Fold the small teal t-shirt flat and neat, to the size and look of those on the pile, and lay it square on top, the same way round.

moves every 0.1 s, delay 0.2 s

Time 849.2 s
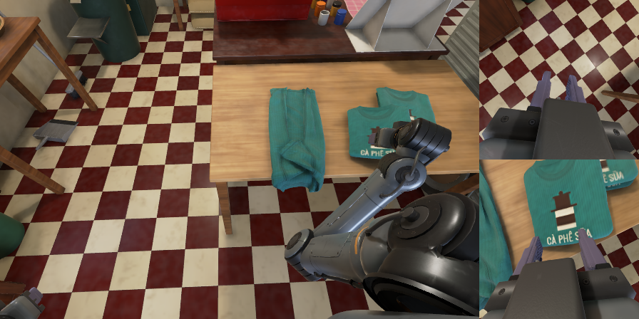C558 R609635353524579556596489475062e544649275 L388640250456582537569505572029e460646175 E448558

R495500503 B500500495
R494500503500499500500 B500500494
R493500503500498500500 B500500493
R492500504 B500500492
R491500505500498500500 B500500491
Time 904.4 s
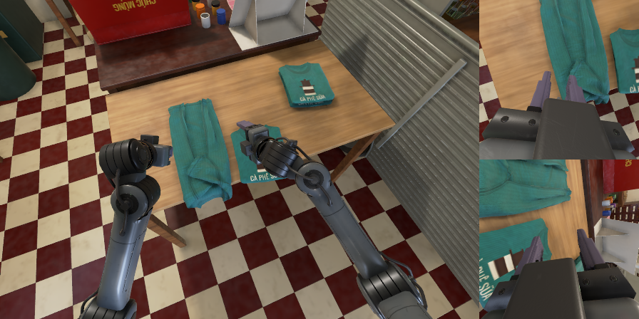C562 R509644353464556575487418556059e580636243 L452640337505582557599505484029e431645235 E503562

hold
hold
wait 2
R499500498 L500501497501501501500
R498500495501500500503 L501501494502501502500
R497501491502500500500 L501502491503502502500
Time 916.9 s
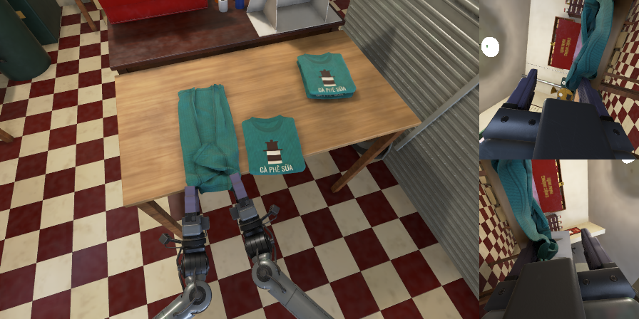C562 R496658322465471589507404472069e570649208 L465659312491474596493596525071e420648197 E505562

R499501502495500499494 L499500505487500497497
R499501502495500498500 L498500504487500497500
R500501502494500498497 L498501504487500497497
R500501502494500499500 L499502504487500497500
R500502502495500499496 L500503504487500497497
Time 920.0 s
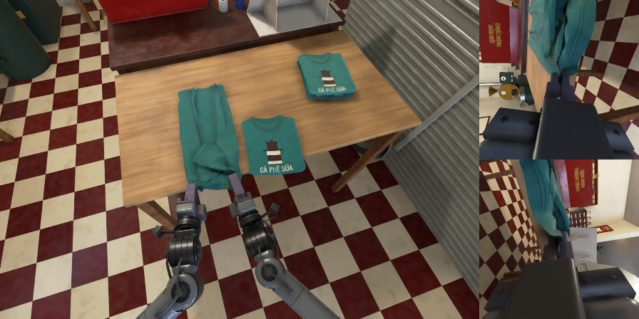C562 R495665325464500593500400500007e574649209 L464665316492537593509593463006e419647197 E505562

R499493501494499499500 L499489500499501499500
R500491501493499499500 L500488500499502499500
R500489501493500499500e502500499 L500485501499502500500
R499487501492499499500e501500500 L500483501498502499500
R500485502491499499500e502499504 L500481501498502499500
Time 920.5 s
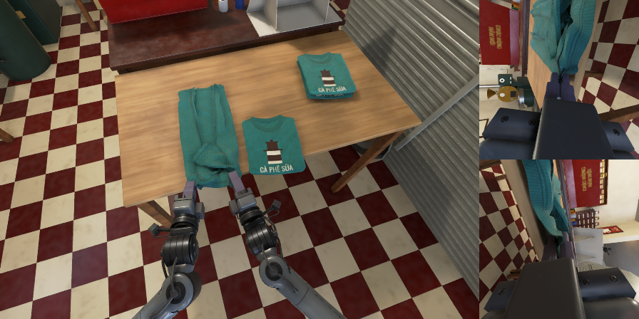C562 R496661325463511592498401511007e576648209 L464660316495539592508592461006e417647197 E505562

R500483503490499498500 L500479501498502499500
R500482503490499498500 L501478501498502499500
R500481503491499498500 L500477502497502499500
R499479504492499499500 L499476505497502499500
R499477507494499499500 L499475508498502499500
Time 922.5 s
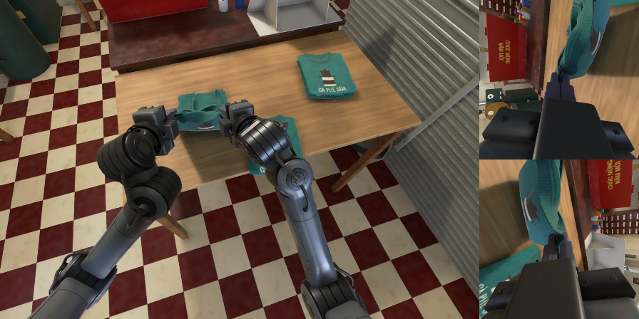C562 R491613351461552576490415552007e545635245 L459607344508553584511583446006e420635254 E505562

R496479520498500500500 L496478520
R497478520498500499500 L497479520499500499500
R497479519498500499500 L497480520498500499500
R497479519498501500500 L496479520498500500500
R497480519498501500500 L496479519
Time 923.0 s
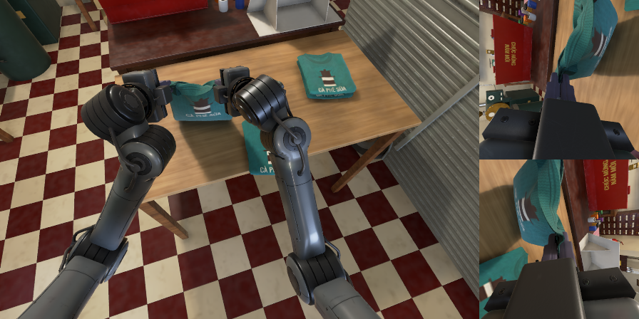C562 R489600362461555574489418556007e538623257 L457595356509556583511582444006e428627266 E505562

R497480518 L496481518499500500500
R497482517499500500500 L497482518498500499500
R497484516498500500500 L497484517
R497485514 L497485515499500500500
R498487512 L497487512
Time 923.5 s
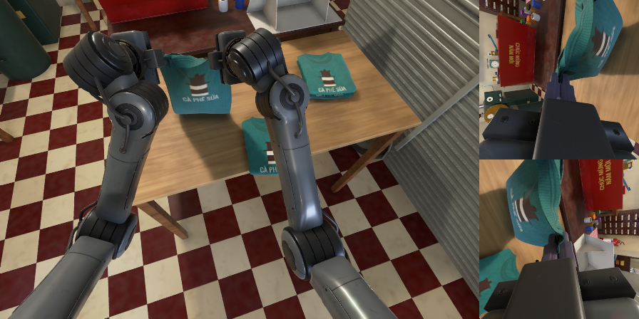C562 R487590372462558572489420559007e535610266 L455585366509558581511580441006e434618275 E505562

R498489510499500499500 L498489510
R499491509 L498491509500500500500
R499492508 L499493508499500500500
R499494505 L499494506
R499496503 L499496504
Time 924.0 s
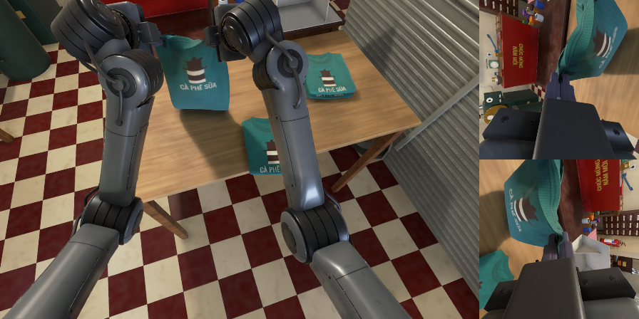C562 R486584378462559571489421560007e534601271 L453578373509559580511579440006e438612280 E505562

R500499502
hold
L500500500
hold
hold
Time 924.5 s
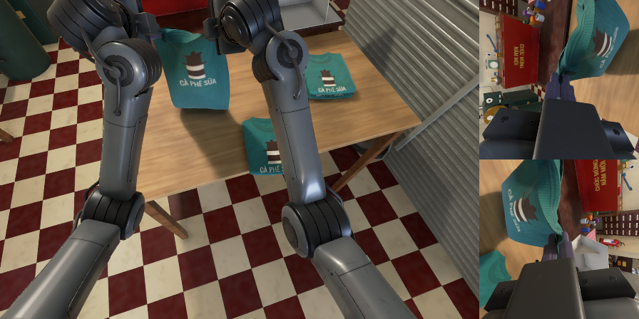C562 R485582380462559571489421560007e534599272 L453577374509560580511579440006e439611280 E505562

hold
hold
hold
hold
R500500500499500500500
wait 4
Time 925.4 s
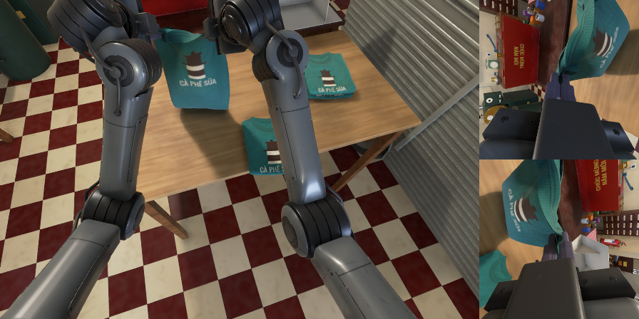C562 R485582380462560571489421560007e534599272 L453577374509560580511579440006e439611280 E505562

R501499501 L502500501
R504499502 L504500502
R507500503 L506499504
R508500504 L508499505
R510499505500501500500 L510500505500501500500
R512499505 L511500506
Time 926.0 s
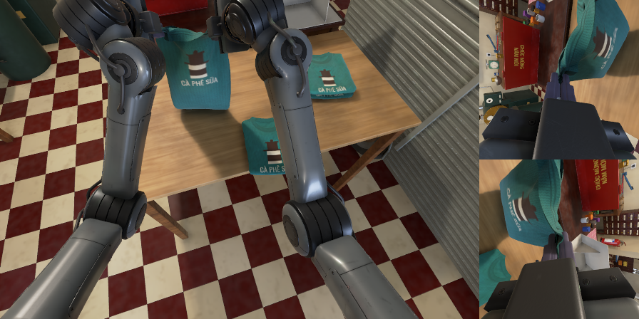C562 R488582381462560571489421561007e535599273 L456577376509560580511579440006e441610281 E505562

R515500506 L513499507
R516500507500501500500 L516499508500501500500e514491504
R517499507 L517499509
R518499507500501500500 L518499509500501500500
R518499507500501500500 L518499508500501500500
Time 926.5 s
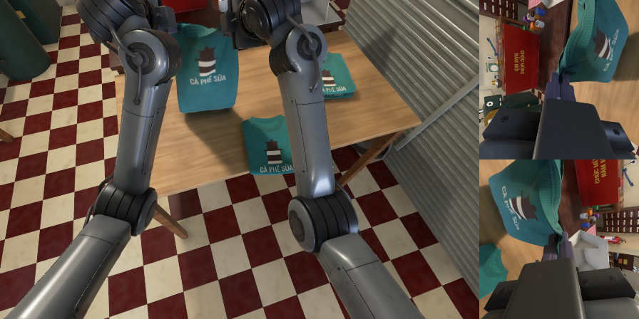C562 R496582384463560571490421561007e537598274 L464577380511560579510579439006e448607282 E505562

R518499507500501500500 L518500508
R518500506500501500500 L518499508500501500500
R518500506500501500500 L518499507
R518499506500501500500 L517500506500501500500
R518499506500501500500 L517500506
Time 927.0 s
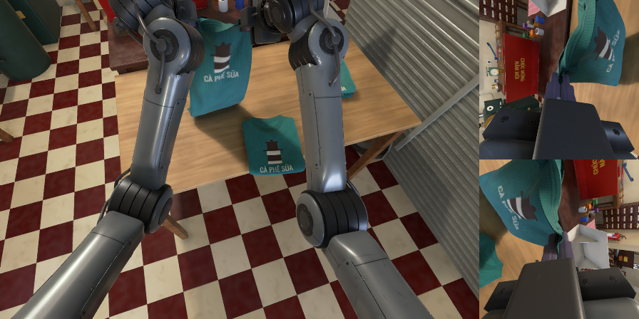C562 R506581388465560572491421561007e541596275 L474576384512560579509579439006e456603283 E505562

R518500506500501500500 L517499507500501499500
R518500506500501500500 L518499507
R518499505500502500500 L518500506500501500500
R517500505e503500500 L518500505
R517500505 L517500504501501500500
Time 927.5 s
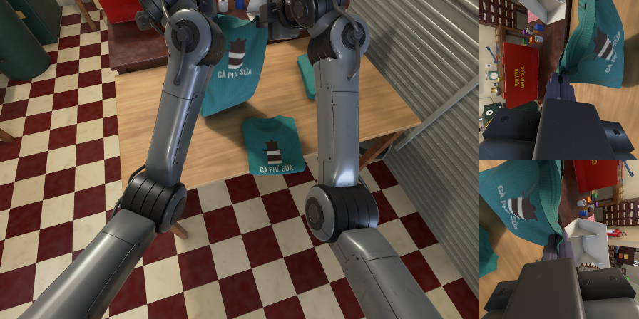C562 R516581391466560573492421561007e545595277 L484576388514560579508578439006e463599282 E505562

R517500504500501500500 L517500504501501500500
R519500504 L518500505500501500500
R518500503 L518499504500501500500
R517499503500501500500 L518500503500501500500
R518500502 L518500503500501500500e504496500
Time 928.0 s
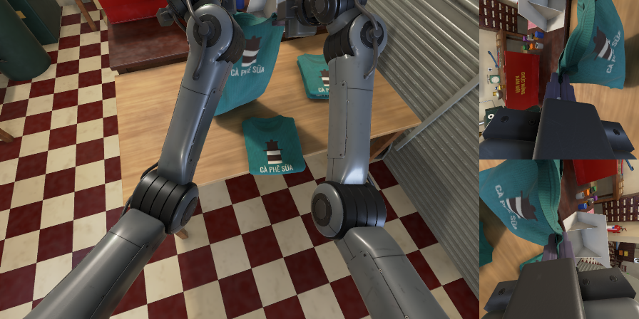C562 R526581394467560573493421561007e548594277 L493576390515560579507579439006e469596281 E505562

R518500501500501500500 L517500503500501500500e500498501
R518500501500501500500 L517500502500501500500e501498500
R517500501500501500500 L517500502e502497500
R517500501 L516500502500501500500e502497500
R515500500500501500500 L514500501e503497500
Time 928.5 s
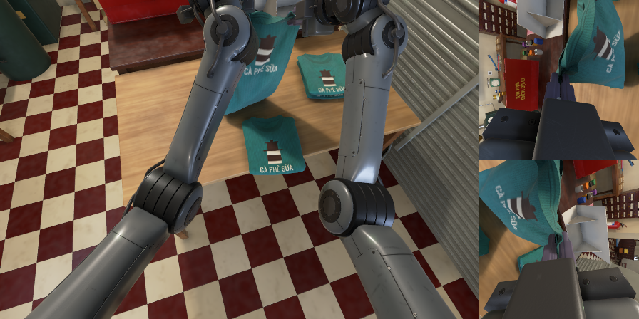C562 R536582394469559574494421561007e551594278 L503577392516560578506579439006e471594282 E505562

R512499500 L513499501500501500500e503498499
R510500500 L510500500e502498500
R508500500 L508500500e500499500
R506500500 L507500500e500499500
R505500500 L504500500500501500500e500500500
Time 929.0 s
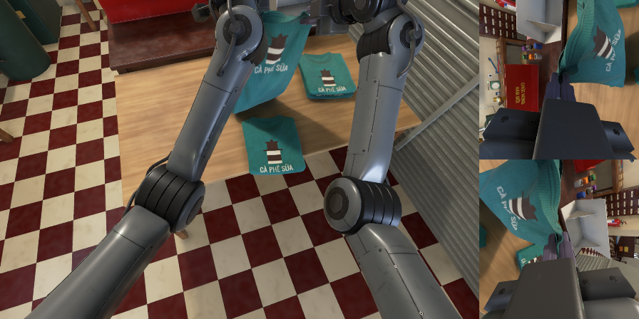C562 R542581394469559574495421561007e553594278 L510576392517560578505579439006e472592282 E505562

L502500500e499501500
hold
hold
hold
hold
hold
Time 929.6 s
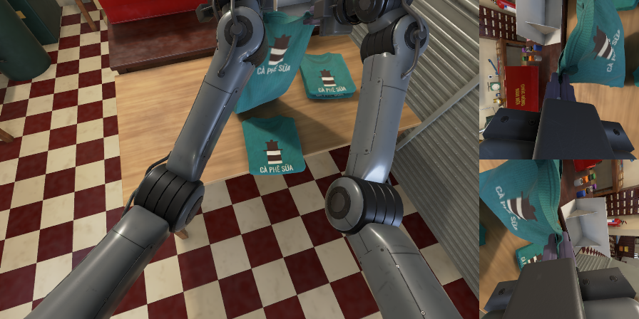C562 R544581394469559574495421561007e554594278 L511576392518560578505579439006e471592282 E505562

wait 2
R501499499500501500500 L501498500
R502497498 L503497500
R504496498500502500500 L504496500500501500500
R505495497500502500500 L505495500500502500500
R506494495500502500500 L505493498500503500500
R506493494500503500500 L505493497500503500500
R505494493500503500500 L505494496500503500500
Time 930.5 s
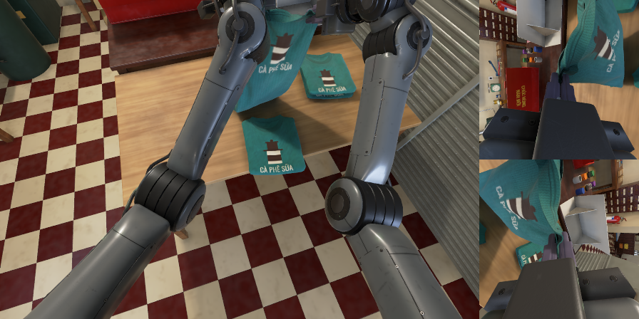C562 R546579393472559575497421561007e554595278 L513574392519560578503579438006e473591282 E505562

R504496493500502500500 L504495495
R503498492 L503498494500501499500
R502500491 L502500493
R501501490 L501500492500500500500
R500500490 L500500491
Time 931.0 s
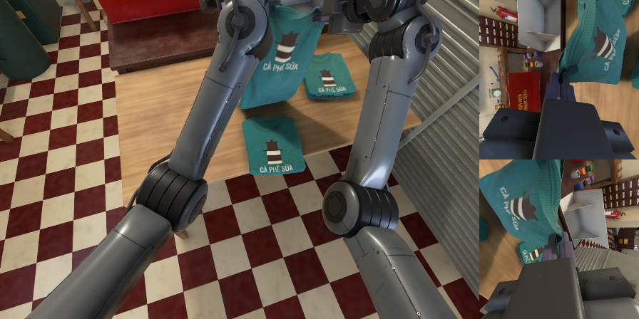C562 R548577389474559576499421561007e552598277 L515572389523560577502579438006e473592281 E505562

R500500489499499500500 L499500489500499500500
R499500488 L499500487
R498499488500499500500 L499501485500499500500
R498500487 L498501485
R497500488500499500500 L497500486500499500500
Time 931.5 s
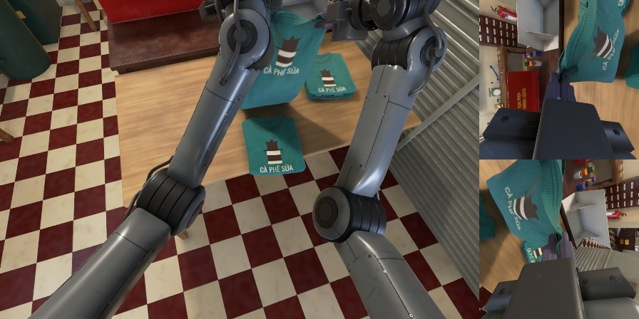C562 R548577383474560576498421561007e548600275 L515572383522560577502579438006e470596281 E505562

R497500489 L498500487
R498500492 L498500490
R498501495 L499500493
R499500498
hold
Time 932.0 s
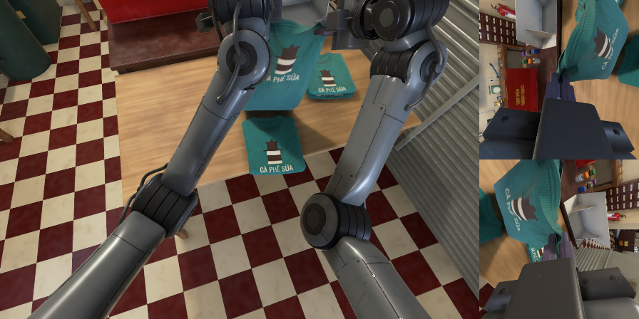C562 R547577377473559576498421561007e543603273 L514572376521559578503579439006e467600281 E505562

hold
R500500500
hold
hold
hold
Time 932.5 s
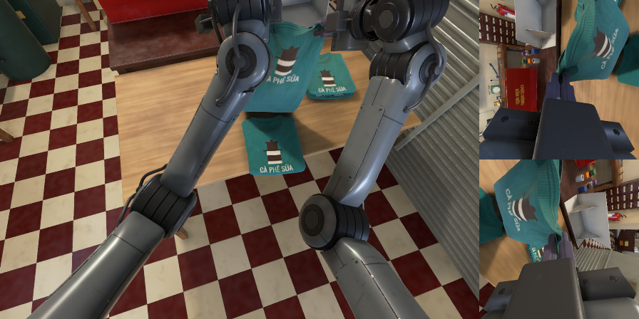C562 R547577377473559576497421561007e543603273 L514572376521560578503579439006e467600281 E505562

hold
hold
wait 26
Re495503498
hold
Re495504497
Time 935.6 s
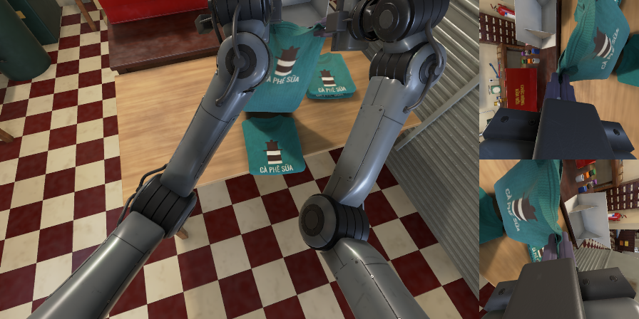C562 R547577377473559576497421561007e543603272 L514572376521560578503579439006e467600281 E505562

R500499500500500500500
hold
Re497503498
hold
hold
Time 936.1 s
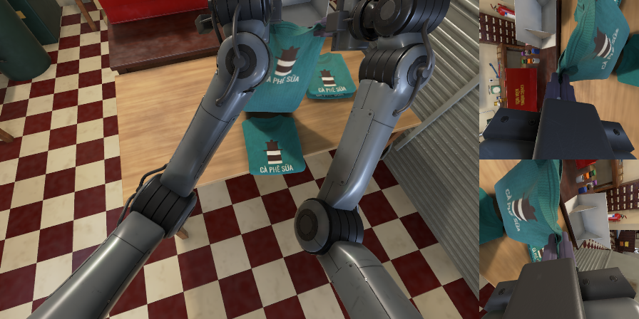C562 R547577377472560575497421561007e541605271 L514572376521560578503579439006e467600281 E505562

hold
Re498497502
hold
Re499494503 L499500500
Re500492504
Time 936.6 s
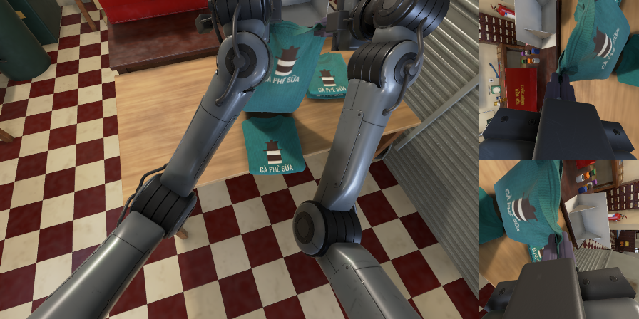C562 R547577377472559576497421561007e540604271 L514572376521560578503579439006e467600281 E505562

hold
R500500498 L500500498
R500501495e501501501 L500501495500499500500
R500501493 L500501493
R500501492 L500501491
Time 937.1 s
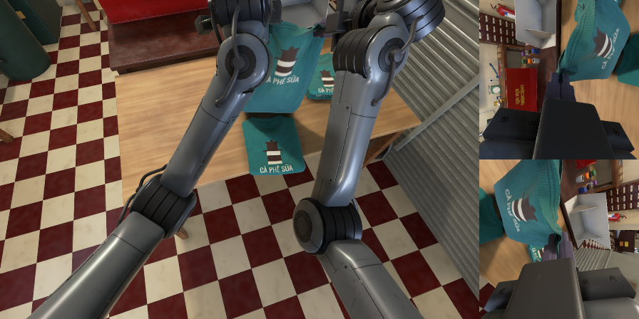C562 R546577376473560576497421561007e540603272 L514572375521560578503579439006e466601281 E505562

R501503490500499500500 L501502489
R501504487 L501503487
R500505485 L500504485
R500505484 L501506483499499500500
R500506483 L501507482
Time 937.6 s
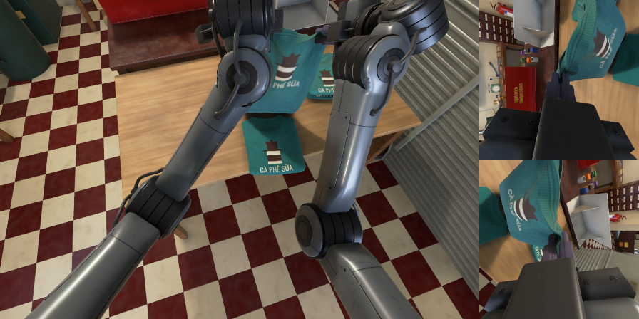C562 R547579370472559576497421561007e542608270 L514573369520559578503579439005e462604281 E505562

R501507483500499500500 L501506481
R501507483 L500507482
R501508483 L501508483
R500509484499499500500 L501509483500499501500
R501510484 L501509483e485500503
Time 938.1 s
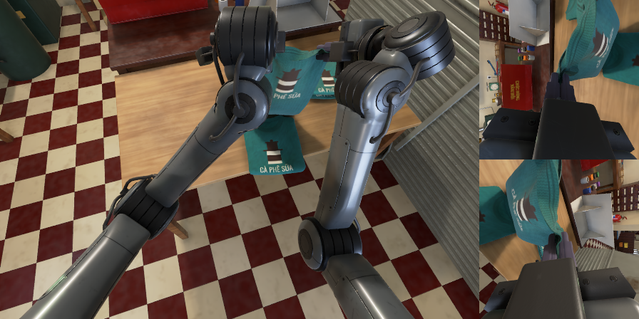C562 R547582360471559575496421561007e545616265 L514577359519560578504579438005e454607281 E505562

R501510484 L501510483e486501502
R501511484 L501511483e487503501
R500512484500499500500 L500513484
R500513485 L501513484
R501513485 L501512484500499500500
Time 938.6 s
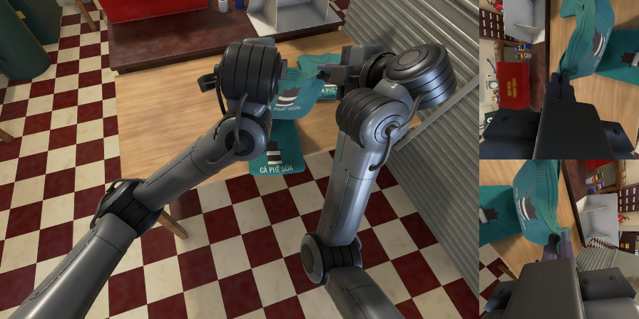C562 R547588351471560575496421561007e546624259 L515583349518560578504579439005e446609281 E505562

R501513485e504512487 L501512485
R501513486e507511488 L501513485
R501513486499499500500e505511488 L501514484499500500500
R501513485e502512487 L501513485
R501513485499500500500e502512486 L502512485499500500500
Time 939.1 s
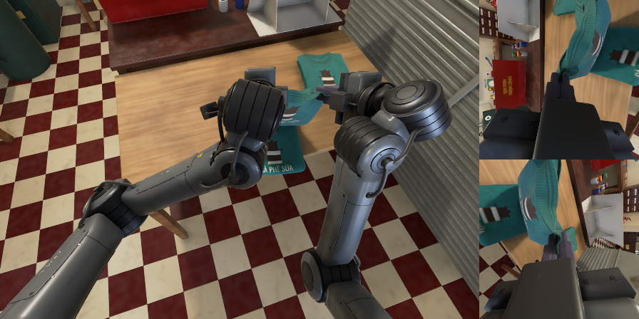C562 R548595343470560575495421561007e548631251 L515590340517560578505579439005e439609281 E505562

R501514486e502511485 L501513485
R501514486499500500500 L501514485499500499500
R501515486 L501514486
R501515486499500500500 L501515486499500500500
R501514487499500500500 L501514486
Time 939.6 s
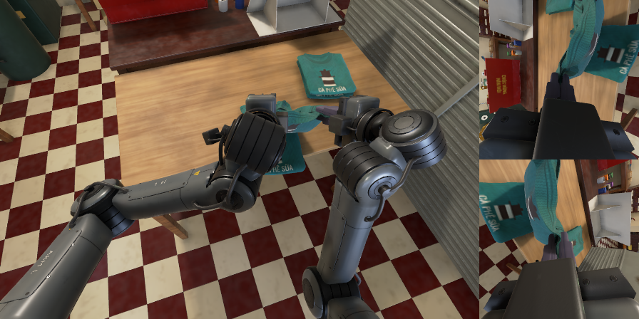C562 R548603335470561574495422562007e548637242 L516598332518561577506578438005e434610281 E505562

R502513488499500500500 L501513488499500500500
R502512489 L502511489
R501510491499500500500 L501511490499500500500
R500508492 L500509492e497498500
R500507494 L501507494499500500500e498498501
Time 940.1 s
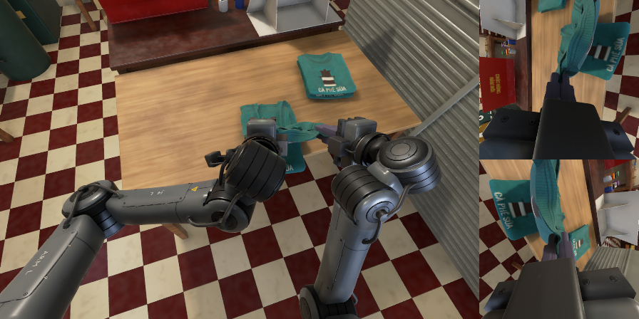C562 R549610328470561573495423563007e546641234 L517605325518562577506577437005e430610281 E505562

R500506496e503503495 L501505496e499499500
R501504497e506502498 L500503497e499500500
hold
L500500500
hold
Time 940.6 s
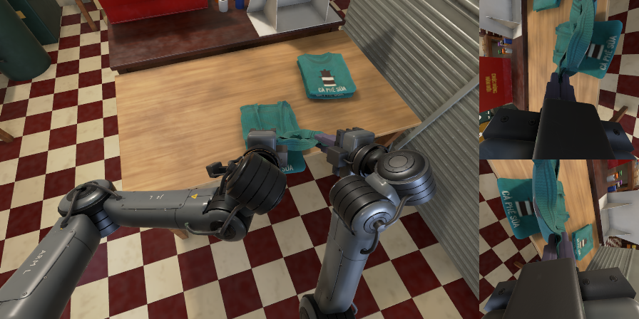C562 R549613325470562573495423564007e547643232 L517608322518562576506577436005e429609281 E505562

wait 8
R499499500 L500499500
R499498499 L500497500
R499495499 L499495499
R499494499 L499494499
R499493500501500500500 L499493499501500500500
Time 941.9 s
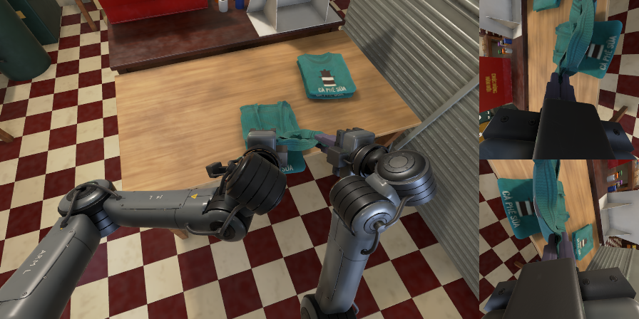C562 R549613325470562572495423564007e549643232 L517607322518562576506577436005e430609282 E505562

R499492500 L499493499
R498492499 L498493499
R499492499 L498492499501500500500
R499492499501500500500 L499492499
R498492499 L499492500
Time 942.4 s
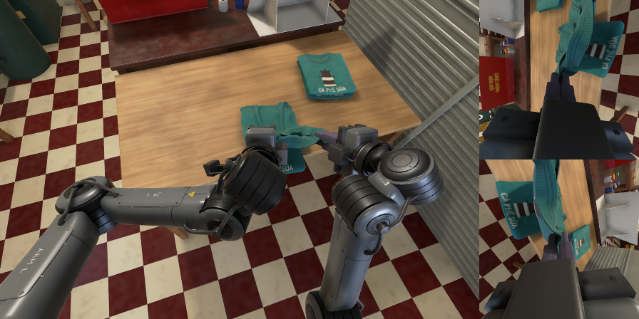C562 R548609325470561573495422563007e552642234 L516603322518562577506577437005e429606283 E505562

R498492499 L498492499
R499493499501500500500 L498492499501500500500
R499493499 L499492500
R498494499 L499493499
R499495500 L499495499
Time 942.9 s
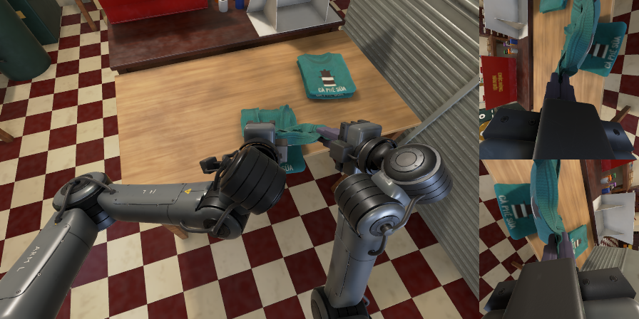C562 R548604324470560574495421562007e554641236 L515599321518560578506578438005e429604284 E505562

R500496500 L499497500
L499499500501500501500
L500500500
L500500500500500500500
hold
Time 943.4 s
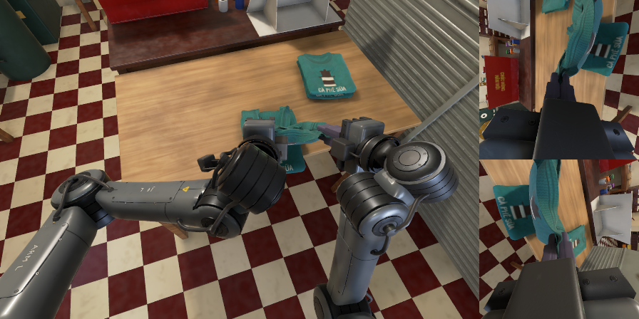C562 R547602324470560574495421561007e555641237 L515597321517560578505579439005e429603284 E505562

hold
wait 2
R499500499
hold
R500500500
hold
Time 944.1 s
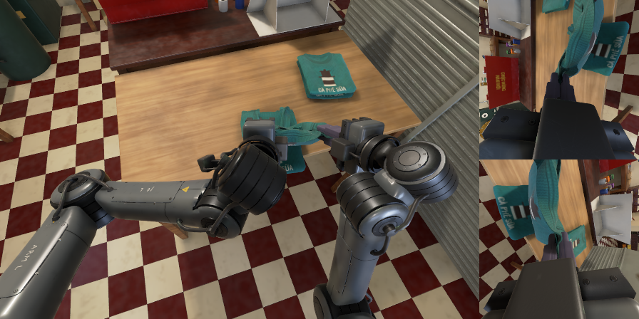C562 R547602324470560574495421561007e555641237 L515597321517560578505579439005e429603284 E505562

hold
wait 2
R500499500 L500498500e500497502
R500497499 L500497499e501496502
R500495499 L500496499499500500500e502498501
R500495499 L500494499e503498501
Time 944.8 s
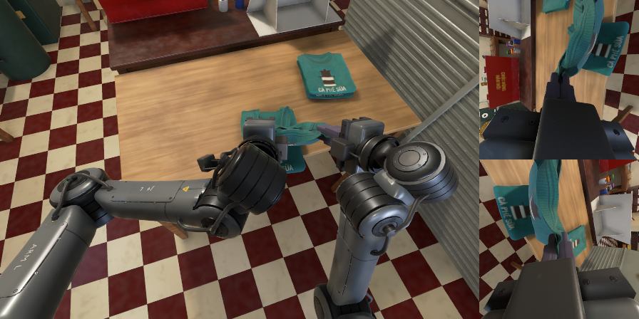C562 R547602324470560574495421562007e555641237 L515596321517560578505579439005e429602285 E505562

R500494498499500500500 L500493499499500500500e503498501
R500494498e510497507 L500493498e503498501
R500493499499500500500 L501493499499500499500e503498502
R500494499 L500494499
R500494499499500500500 L500494499499500500500
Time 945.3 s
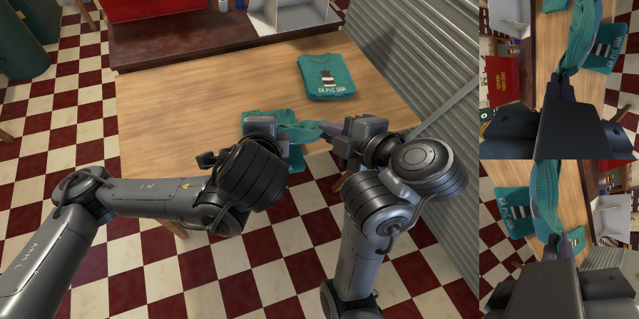C562 R547598323470561574495422562007e560639240 L515593320518561577506577437005e431601285 E505562

R500494499499500500500 L499494498e504503499
R500495499 L500495499499500500500e504506497
R500497499499500500500 L500497499e504505497
R500498499
L500500500
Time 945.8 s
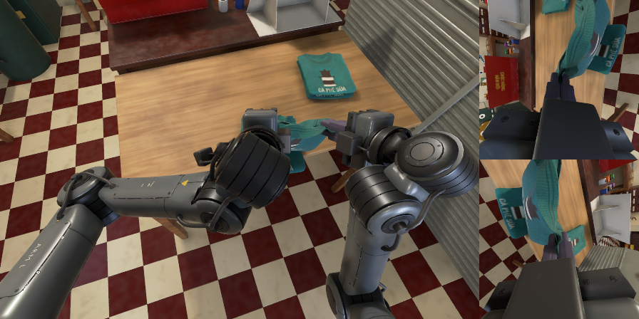C562 R547596322470562573495423564007e562638243 L515590319518563576506576436005e433603285 E505562

hold
hold
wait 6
R500501500 L500501500
R500503499 L500503499
R500505498 L500506498
